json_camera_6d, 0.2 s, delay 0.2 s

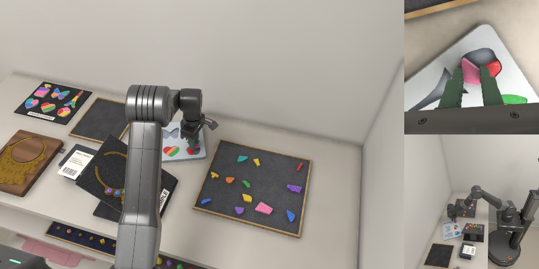R -32 35 1406, 2 68 73, -44 66 -61, 21. Base. Camera 1084, -2 -68 -73
{"arm": {"position": [-0.032, 0.035, 1.406], "rotation": [0.897, 0.312, -0.312, -0.441, 0.660, -0.609], "gripper": 0.021}, "base": [0.000, 0.000, 0.000]}

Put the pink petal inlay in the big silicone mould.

{"arm": {"position": [-0.032, 0.040, 1.412], "rotation": [0.905, 0.300, -0.302, -0.425, 0.664, -0.615], "gripper": 0.017}, "base": [0.000, 0.000, 0.000]}
